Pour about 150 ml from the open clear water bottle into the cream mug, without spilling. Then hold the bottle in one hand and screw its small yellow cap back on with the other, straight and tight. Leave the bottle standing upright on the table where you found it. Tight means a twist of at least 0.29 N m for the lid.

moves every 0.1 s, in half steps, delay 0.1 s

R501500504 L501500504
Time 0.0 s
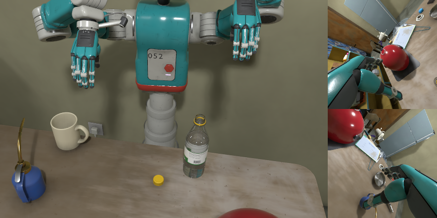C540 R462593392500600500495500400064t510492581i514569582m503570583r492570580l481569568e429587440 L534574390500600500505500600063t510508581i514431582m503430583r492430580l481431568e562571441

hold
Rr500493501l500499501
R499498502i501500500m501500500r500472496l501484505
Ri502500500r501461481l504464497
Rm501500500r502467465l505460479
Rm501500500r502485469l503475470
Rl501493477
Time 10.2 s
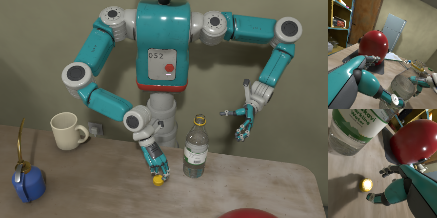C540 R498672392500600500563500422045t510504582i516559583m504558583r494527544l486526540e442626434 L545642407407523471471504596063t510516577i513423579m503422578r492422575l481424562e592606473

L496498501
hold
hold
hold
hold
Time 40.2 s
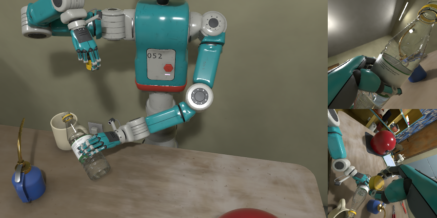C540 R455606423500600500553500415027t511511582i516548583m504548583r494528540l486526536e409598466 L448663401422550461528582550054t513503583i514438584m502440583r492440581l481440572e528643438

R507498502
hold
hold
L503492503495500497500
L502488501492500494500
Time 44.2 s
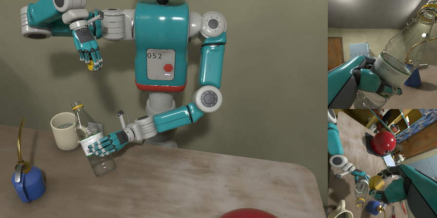C540 R456607423500600500554500416027t510511582i516548583m504548583r494528540l486526536e410598465 L456660403410536477506563577054t513503583i514438584m503439583r492440581l481440572e537646440

R567508501500482500500 L584498531525500522500
R587512499500476500500 L586498530527500521500
R602514499500472500500e544484424 L586500530527500521500
R606514498500470500500 L587500532525500522500
R606514499500470500500 L585500533525500522500e567476528
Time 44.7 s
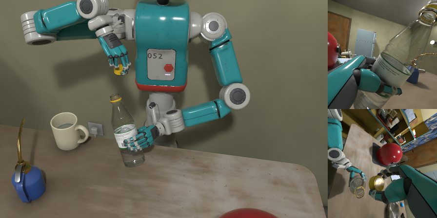C540 R475610422500600500569500427027t510511582i516548583m504548583r494528540l486526536e417596451 L478660411404522484495542591054t512503583i514438584m502439583r492440581l481440572e559647447

R606516499500470500500 L584500531528500523500e564470527
R600518499500470500500 L584500531528500523500e559466528
R584520500500476500500 L576500529523500520500
R565522501499482498500 L564500525519500515500
R540524501499488498500 L543500518514500511500
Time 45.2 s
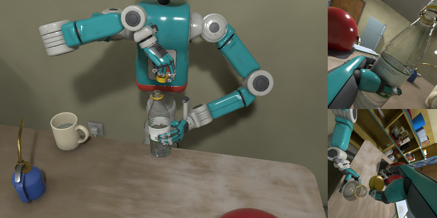C540 R502614421499600500586501448027t510511582i516548583m504548583r494528540l486526536e435594433 L501660419401505487488517598054t512503583i514438584m502439583r492440581l481440572e576639456

R520522502 L524498511509500508500
R505516503498498501500 L511498507
R499512502
L499498502500500500500
hold
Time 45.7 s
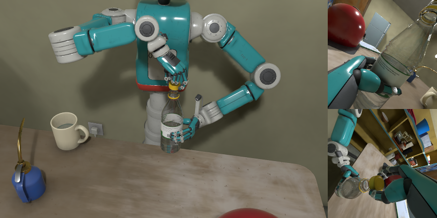C540 R508620421499600500588500453027t510511582i516548583m504548583r494528540l486526536e440597430 L508660421401500488488508599054t512503583i514438584m502439583r492440581l481440572e580635459

hold
hold
hold
R494498502
hold
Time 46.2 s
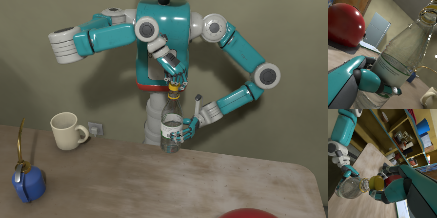C540 R508620421499600500588500453027t510511582i516548583m504548583r494528540l486526536e440597430 L507660421401500488488508599054t512503583i514438584m502439583r492440581l481440572e580635459

R495500504
hold
hold
R501504502
R501508504t501512498i499494499m499493498
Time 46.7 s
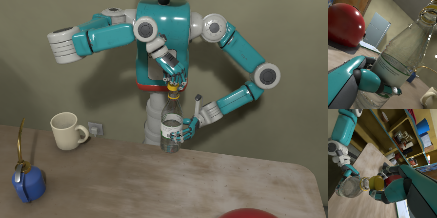C540 R507620421499600500588500453027t510511582i516548583m504548583r494528540l486526536e439597431 L507660421401500488488508599054t512503583i514438584m502439583r492440581l481440572e580635458

R503514503502500499500t502519495i498490497m499490496r500500499l500501499
R503518503t502522494i498489497m500489495r500500498
R501516504i499489497m500489496l500500498
R499512504t501522494l500500499
R499512502r500501499l500500499
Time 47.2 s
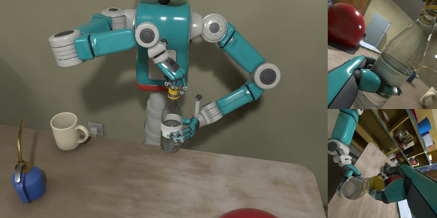C540 R508624421500600501588501453025t511512582i516547583m504546583r494528538l486527535e440599430 L507660421401500488488508599054t512503583i514438584m502439583r492440581l481440572e580635458

R499510502
R499510502
R497508503501504502500
R497506503501526502500
R499506502498554501500t500522494r499500499l500501499
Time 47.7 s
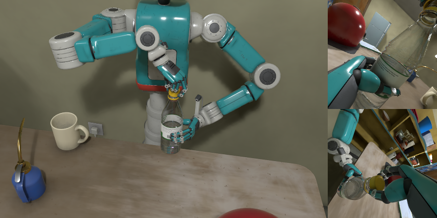C540 R508626422499600501588501452025t511512582i516547583m503546583r494528538l486527534e440600430 L508660421401500488488508599054t510502582i513438584m502439583r491439581l481439572e580635458

R499506502498582501500
R498506501500602500500
R498504501498612501500t508522494i498491498
R499504502498614501500t512522494i498493498e576452496
R499504502498614501500t515522494i498493498e579428512
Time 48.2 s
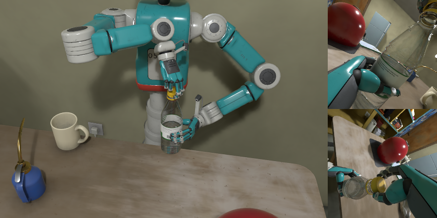C540 R508626421499600501531502405024t502512581i516545582m504547583r493528537l485528533e451594427 L507660421401500488488508599054t509503582i512438584m501439583r491439581l480439572e580635458

R497504503496616501500e579422526 L499496502
R495500504496616501500t503522494i499490498m500491497e575446526
R496500501498614501500t497522494i499489497m500493497
R496500501500614500500
R497502503500614500500
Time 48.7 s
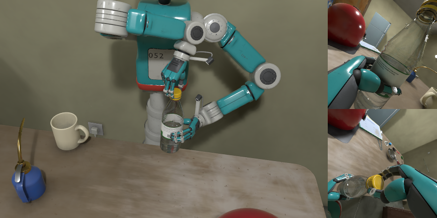C540 R508627421499600501433500426025t514511582i515547583m503545582r493528537l485528533e470579432 L508660421401500488488508599054t512502583i513438584m502439583r491440581l481440572e580635458

R497500505499612502500
R497500505499612502500
R497500505500612500500e521514500
R499500504500612500500
R499500502498612501500e495526489
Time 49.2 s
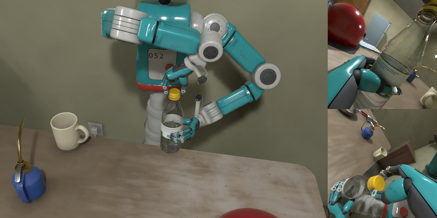C540 R508627422499600501402499521025t510512582i515547583m503546582r493528537l485528533e478583432 L508660421401500488488508599053t512502583i513438584m502439583r491439581l481440572e580635458

R497502503498610501500e477540478
R497502503498610501500e463542475
R497500503498612501500
R497500505500612500500
R499500504501604502500
